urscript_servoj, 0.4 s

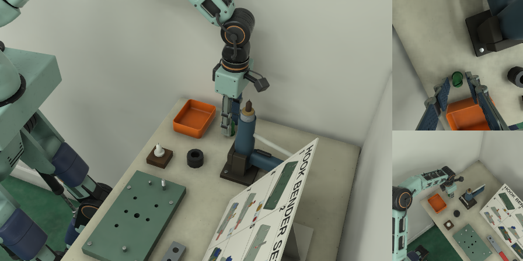R joints -44 54 -31 88 34 48 12, 544 213 37, 0 -1 -100, -21 -98 1, 38. Torso joints 372. Base. Camera 682 -602 791, -20 70 -69, 96 27 0
servoj([-0.7615, 0.9509, -0.5465, 1.5323, 0.5931, 0.8365, 0.2099])
rq_move(184)
set_torso([0.372])
set_base([0.000, 0.000, 0.0000])

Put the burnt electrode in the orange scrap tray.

servoj([-0.7806, 0.8766, -0.5770, 1.5355, 0.5506, 0.9037, 0.2359])
